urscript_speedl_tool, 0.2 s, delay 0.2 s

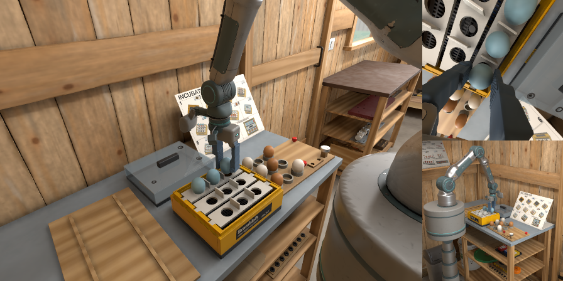R 12 464 669, 1 100 -1, -81 1 58, 41. Base. Camera 1420, -2 49 87, 100 5 0

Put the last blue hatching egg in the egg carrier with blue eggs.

speedl(in_tool([-0.002, 0.001, 0.041, 0.00, 0.00, 0.00]), a=5)
rq_move(146)
set_base([0.000, 0.000, 0.00])
